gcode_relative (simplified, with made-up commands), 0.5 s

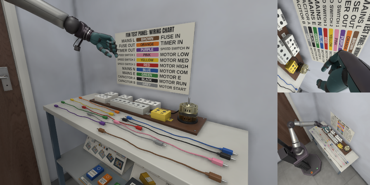R 592 -15 306, -6 -79 -62, 100 -7 -1, 12, tips 15 28 124, 15 65 125, 6 44 75, -10 40 66, -21 39 60. Base. Camera 107 -543 302, 77 59 -25, 60 -80 0

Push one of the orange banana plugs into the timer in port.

G91 G1 X-0.1 Y0.0 Z-46.9 A0.0 B0.0 C0.0 S11.4
